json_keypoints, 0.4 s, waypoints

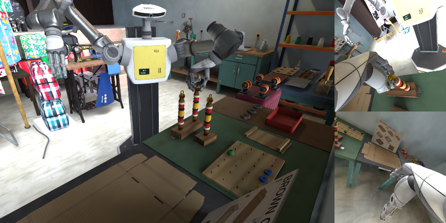R 424 -473 1078, 0 0 -100, 100 0 0, 104, tips 9 -10 133, 25 112 135, 7 113 135, -11 113 131. L 610 86 1003, 1 -1 -100, 62 78 0, 17, tips 16 -35 134, 25 -69 135, 6 -67 135, -11 -46 60. Base. Camera 1362 -345 1305, -84 32 -44, 35 94 1
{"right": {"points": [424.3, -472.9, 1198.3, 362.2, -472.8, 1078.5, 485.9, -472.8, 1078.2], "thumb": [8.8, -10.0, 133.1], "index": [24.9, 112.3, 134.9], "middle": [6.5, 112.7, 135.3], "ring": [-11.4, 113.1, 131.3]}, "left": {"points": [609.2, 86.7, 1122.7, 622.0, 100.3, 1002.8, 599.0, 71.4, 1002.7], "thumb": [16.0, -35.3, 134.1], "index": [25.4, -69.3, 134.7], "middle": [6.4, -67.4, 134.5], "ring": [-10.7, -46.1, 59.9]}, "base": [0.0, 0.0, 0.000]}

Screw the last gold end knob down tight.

{"right": {"points": [424.0, -473.3, 1198.5, 362.0, -473.2, 1078.6, 485.7, -473.2, 1078.4], "thumb": [8.8, -9.9, 133.1], "index": [24.9, 112.2, 134.9]}, "left": {"points": [610.7, 85.6, 1123.6, 620.4, 90.5, 1003.5, 599.7, 80.2, 1003.7], "thumb": [16.0, -46.1, 131.0], "index": [24.5, -63.6, 133.1], "middle": [6.4, -62.8, 132.8], "ring": [-10.6, -45.6, 60.6]}, "base": [-0.7, -0.1, 0.000]}
